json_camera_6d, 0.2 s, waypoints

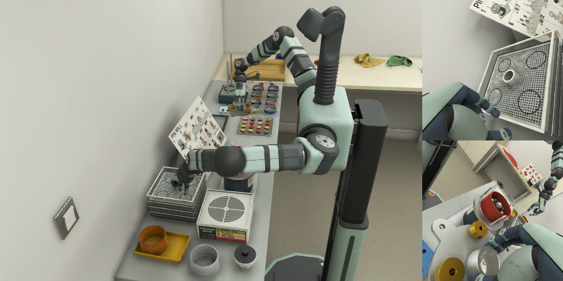R 153 -173 1789, 5 84 55, -18 55 -82, 35, tips 12 15 104, 20 62 105, 6 63 105, -9 36 47. L -112 197 1411, 6 84 55, 66 38 -65, 11, tips 12 -23 104, 13 -55 105, 5 -37 62, -8 -34 55. Base. Camera 1118, -5 -83 -55
{"right": {"position": [0.153, -0.173, 1.789], "rotation": [0.982, 0.059, -0.180, -0.183, 0.546, -0.818], "gripper": 0.035, "thumb": [0.012, 0.015, 0.104], "index": [0.020, 0.062, 0.105], "middle": [0.006, 0.063, 0.105], "ring": [-0.009, 0.036, 0.047]}, "left": {"position": [-0.112, 0.197, 1.411], "rotation": [0.751, -0.396, 0.529, 0.658, 0.381, -0.650], "gripper": 0.011, "thumb": [0.012, -0.023, 0.104], "index": [0.013, -0.055, 0.105], "middle": [0.005, -0.037, 0.062], "ring": [-0.008, -0.034, 0.055]}, "base": [0.000, 0.000, 0.000]}

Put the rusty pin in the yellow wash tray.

{"right": {"position": [0.153, -0.174, 1.788], "rotation": [0.982, 0.059, -0.180, -0.183, 0.547, -0.817], "gripper": 0.020, "thumb": [0.015, 0.046, 0.094], "index": [0.017, 0.046, 0.101], "middle": [0.005, 0.048, 0.099], "ring": [-0.009, 0.036, 0.047]}, "left": {"position": [-0.070, 0.164, 1.440], "rotation": [0.774, -0.382, 0.506, 0.631, 0.393, -0.668], "gripper": 0.011, "thumb": [0.012, -0.022, 0.104], "index": [0.012, -0.056, 0.105], "middle": [0.005, -0.037, 0.062], "ring": [-0.008, -0.034, 0.055]}, "base": [0.000, 0.000, 0.000]}
